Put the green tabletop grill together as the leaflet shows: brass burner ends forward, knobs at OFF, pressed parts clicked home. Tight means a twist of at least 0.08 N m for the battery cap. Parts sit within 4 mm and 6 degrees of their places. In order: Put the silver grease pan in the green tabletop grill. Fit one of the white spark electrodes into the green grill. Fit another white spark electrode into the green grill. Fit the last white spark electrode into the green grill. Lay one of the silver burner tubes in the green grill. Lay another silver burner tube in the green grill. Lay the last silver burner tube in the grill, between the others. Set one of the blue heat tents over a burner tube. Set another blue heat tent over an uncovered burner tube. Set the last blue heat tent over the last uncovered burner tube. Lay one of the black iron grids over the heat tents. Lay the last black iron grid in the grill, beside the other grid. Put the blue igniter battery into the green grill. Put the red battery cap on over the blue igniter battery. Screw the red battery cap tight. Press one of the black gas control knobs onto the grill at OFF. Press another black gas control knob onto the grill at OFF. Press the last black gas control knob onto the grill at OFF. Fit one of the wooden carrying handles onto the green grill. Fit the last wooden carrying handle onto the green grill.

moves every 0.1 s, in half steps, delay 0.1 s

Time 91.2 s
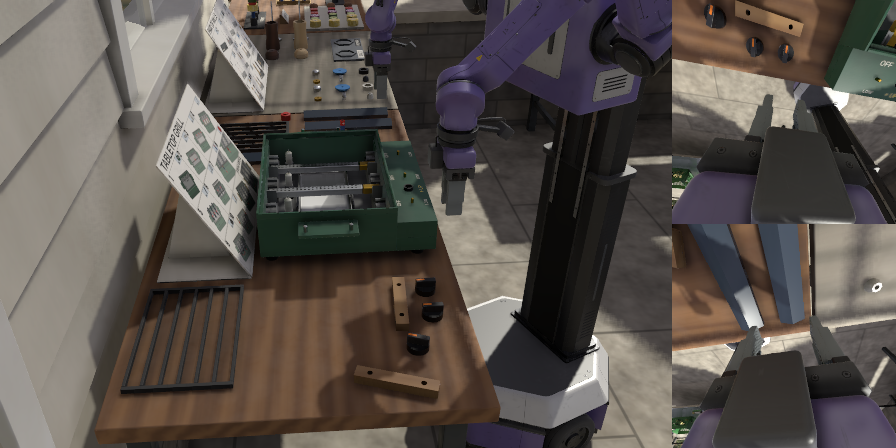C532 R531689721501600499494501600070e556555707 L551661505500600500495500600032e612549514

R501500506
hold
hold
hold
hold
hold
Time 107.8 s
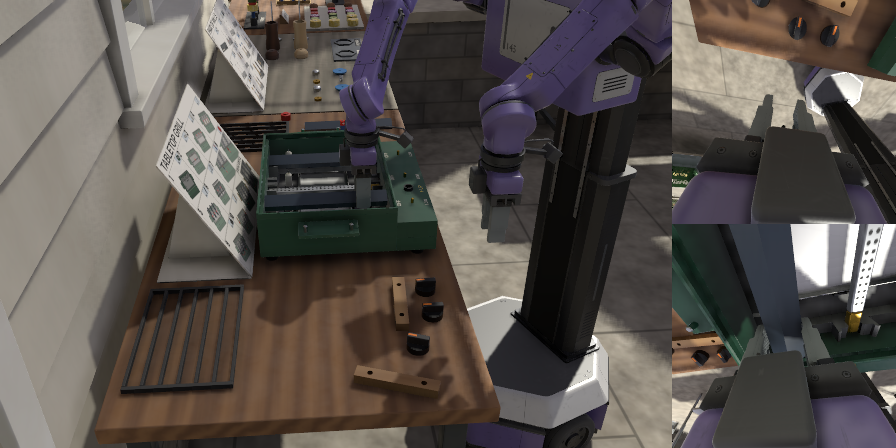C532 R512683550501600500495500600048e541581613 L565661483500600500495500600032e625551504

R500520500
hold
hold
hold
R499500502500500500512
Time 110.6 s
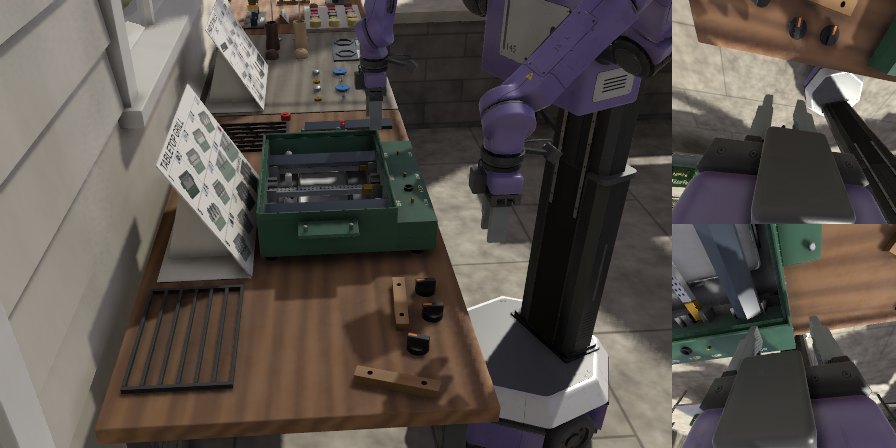C532 R522670628500600499494501600070e547543663 L565661483500600500495500600032e625551503

R522540664
R522544664
R522546664
R522546664502500501500
R523546667
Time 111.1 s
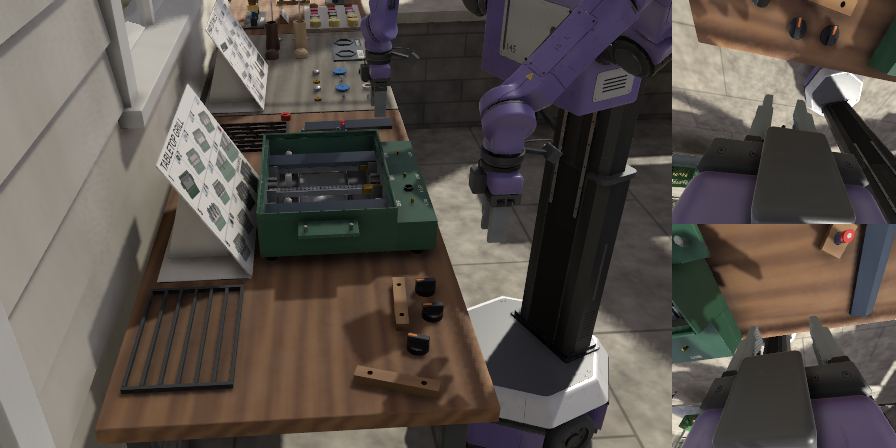C532 R527679664500600499493501600070e549545682 L565661483500600500495500600032e625551503

R521546666
R521544663e512536585
R521540641e512534568
R517530613e509526549
R512518573e504516525
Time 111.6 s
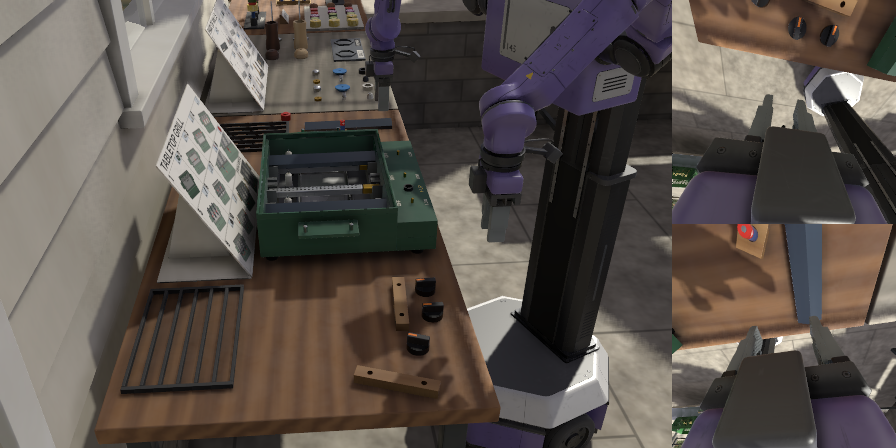C532 R530687693500600499493501600070e552551697 L565661483500600500495500600032e625551503

R505508538
R501502516503498500500
hold
R500500503
hold
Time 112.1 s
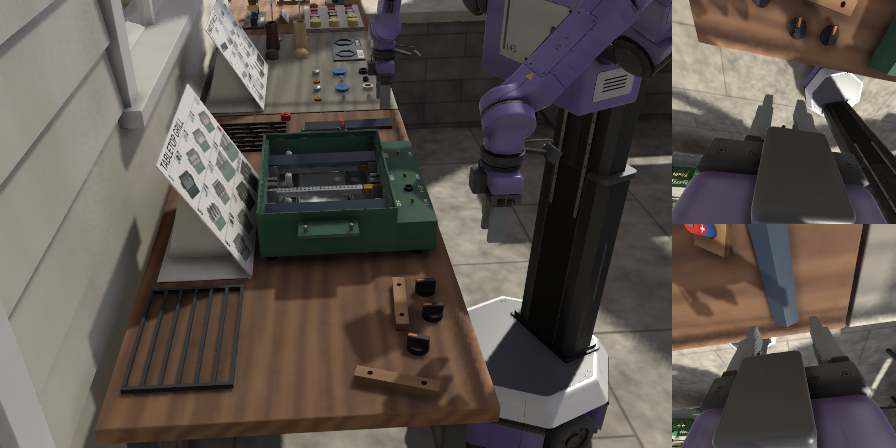C532 R532689702500600500492500600070e552553701 L565661483500600500495500600032e625551504

hold
hold
R476510500503500482500e481522506
R455522497503500465500e452546505
R446540496503500458500e432568502
R457554494503502462500e430578501
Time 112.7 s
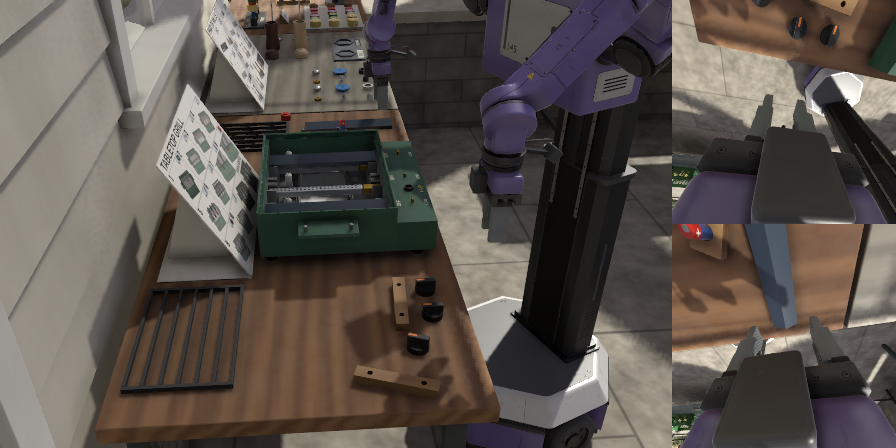C532 R528691702511599502492499600070e546558701 L565661483500600500495500600032e625551504

R481570496500500476500e440578504
R503574500e455572507
R512560501500500497500
R512538501500500500460
R506518499499500502460
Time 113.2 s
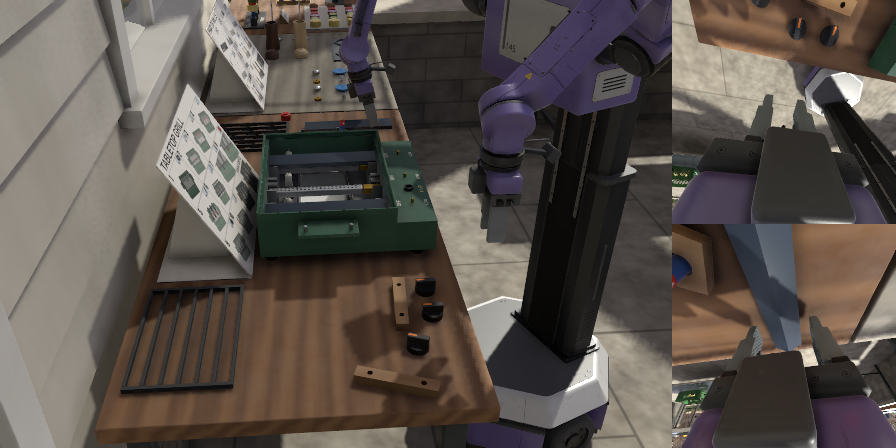C532 R525703701525597502492500600070e538571702 L565661483500600500495500600032e625550503

R501508498499500502460
R500506500499500502490
R500506500500500500490 L499500502
R500506500500500500490
hold
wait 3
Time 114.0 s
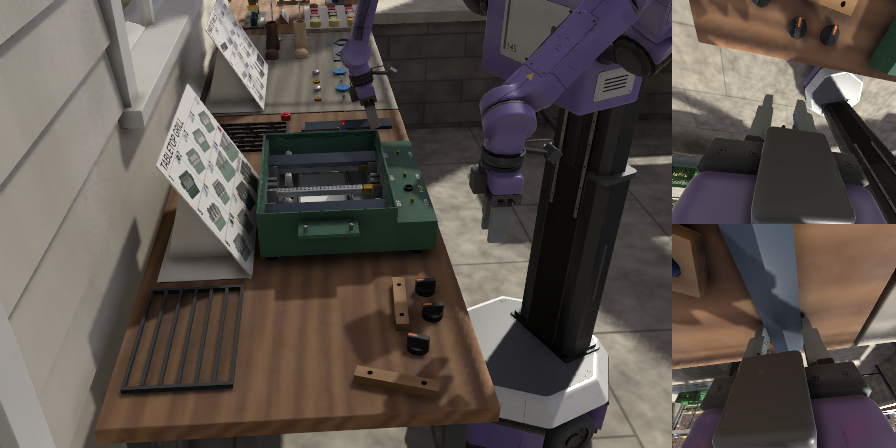C532 R526705701525597502492500600048e537572702 L565661483500600500495500600032e625551504

R501472498
R500438493
R494396471
R493374441
R490382401e540408445
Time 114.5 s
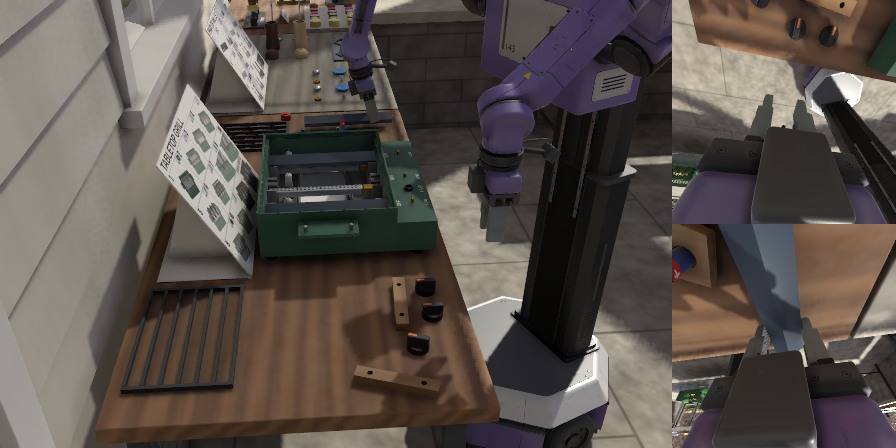C532 R525698700525597502492500600048e540565700 L565661484500600500495500600032e625551504

R488404373500502500500e526428437
R483428352e509450430
R480442343e499462426
R481448338e496470423
R483450335499500502500e495476425
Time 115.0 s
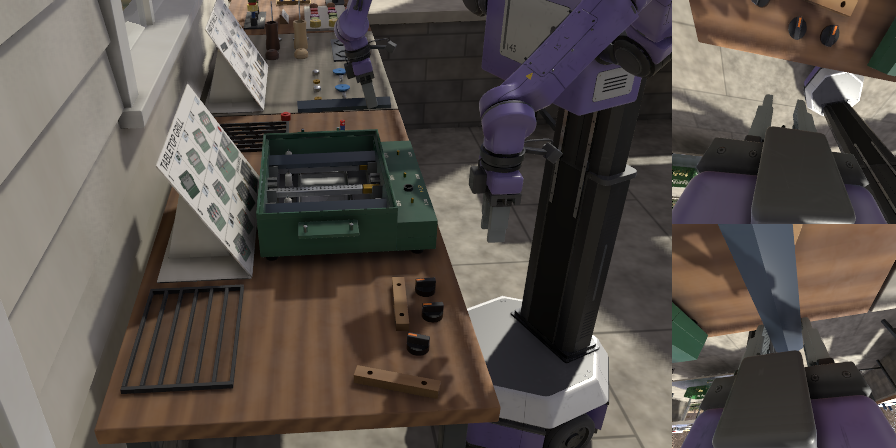C532 R522678676525597502493499600048e544550687 L565661483500600500495500600032e625551504

R485450333
R483452332499502502500
R481458331
R480464330
R481474328
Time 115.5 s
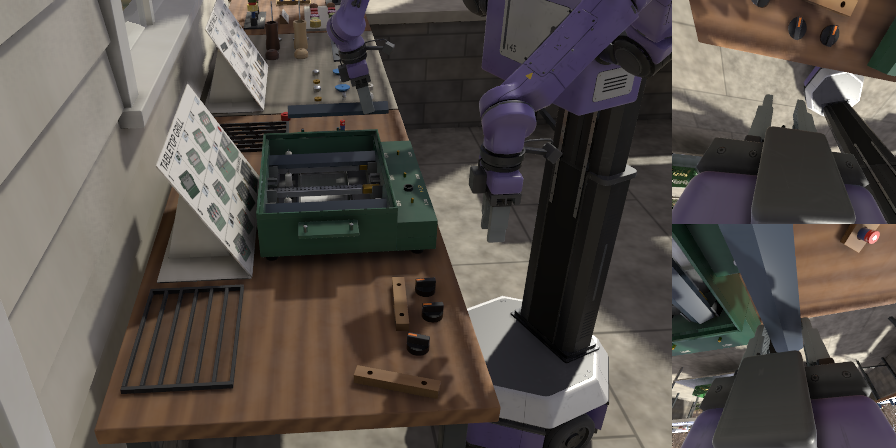C532 R518668639525597503493499600048e542547666 L565661483500600500495500600032e625550504

R481480328
R482486327
R480488326497502500500e482538406
R480488326
R480492330
